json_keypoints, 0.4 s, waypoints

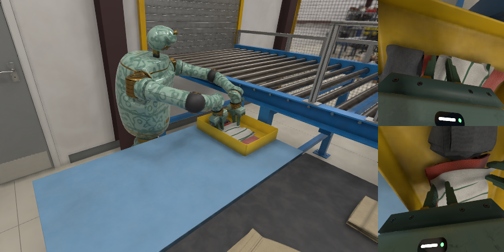R 495 8 39, 19 24 -95, 58 76 31, 20. L 584 118 43, 13 13 -98, 79 -61 3, 24. Base. Camera 569 -1162 655, -20 86 -46, 97 24 3
{"right": {"points": [472.4, -20.8, 153.7, 483.3, -7.2, 33.2, 506.6, 23.4, 45.6]}, "left": {"points": [567.6, 103.3, 160.5, 601.0, 104.8, 43.2, 566.0, 131.9, 41.9]}, "base": [0.0, 0.0, 0.000]}

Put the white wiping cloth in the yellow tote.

{"right": {"points": [475.8, -16.8, 162.3, 476.9, -15.9, 40.6, 501.1, 15.7, 47.8]}, "left": {"points": [561.2, 108.9, 164.0, 590.9, 113.4, 45.1, 550.9, 143.8, 47.0]}}
